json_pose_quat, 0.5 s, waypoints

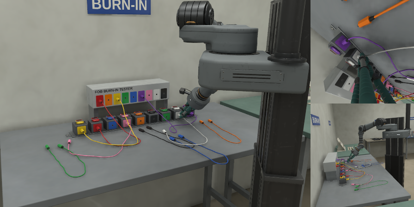R 271 -568 42, 50 -51 -70, -48 50 -72, 8. Base. Camera 113 973 526, 19 -95 -26, -98 -20 0
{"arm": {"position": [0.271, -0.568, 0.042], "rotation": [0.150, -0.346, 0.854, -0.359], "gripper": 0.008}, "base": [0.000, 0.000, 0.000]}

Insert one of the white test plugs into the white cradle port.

{"arm": {"position": [0.266, -0.562, 0.048], "gripper": 0.028}}
